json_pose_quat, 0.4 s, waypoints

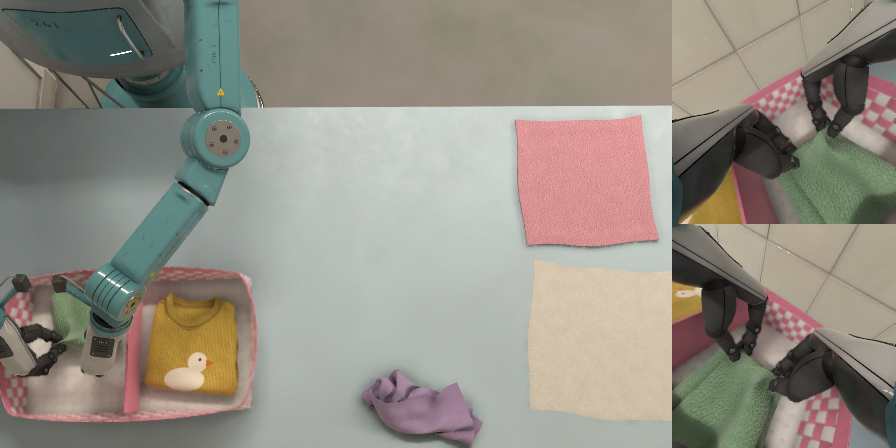R 676 -56 825, -15 30 -94, 98 14 -11, 2, tips 16 34 124, 22 50 126, 5 53 124. L 676 17 825, -16 -30 -94, -98 14 12, 3, tips 16 -33 125, 21 -50 126, 5 -52 123. Base. Camera 751 440 2042, -23 0 -97, 1 100 0
{"right": {"position": [0.676, -0.056, 0.825], "rotation": [0.159, -0.651, -0.739, -0.062], "gripper": 0.002, "thumb": [0.016, 0.034, 0.124], "index": [0.022, 0.050, 0.126], "middle": [0.005, 0.053, 0.124]}, "left": {"position": [0.676, 0.017, 0.825], "rotation": [0.160, 0.654, -0.737, 0.062], "gripper": 0.003, "thumb": [0.016, -0.033, 0.125], "index": [0.021, -0.050, 0.126], "middle": [0.005, -0.052, 0.123]}, "base": [0.000, 0.000, 0.000]}

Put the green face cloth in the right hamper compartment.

{"right": {"position": [0.703, -0.056, 0.819], "rotation": [0.130, -0.647, -0.746, -0.087], "gripper": 0.000, "thumb": [0.019, 0.066, 0.110], "index": [0.018, 0.027, 0.114], "middle": [0.005, 0.045, 0.120]}, "left": {"position": [0.703, 0.017, 0.819], "rotation": [0.126, 0.656, -0.739, 0.089], "gripper": 0.000, "thumb": [0.019, -0.066, 0.110], "index": [0.018, -0.027, 0.113], "middle": [0.005, -0.045, 0.120]}}
